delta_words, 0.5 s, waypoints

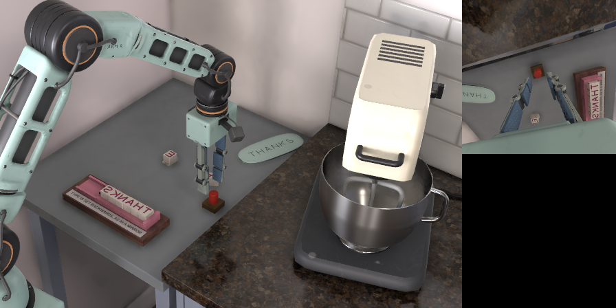R -13 975 1176, 0 100 0, -60 1 -80, 39. Base. Camera 1903, 2 61 79, 100 -3 0

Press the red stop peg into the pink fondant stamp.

R right 1 down 11 tipaway 0 B500500500
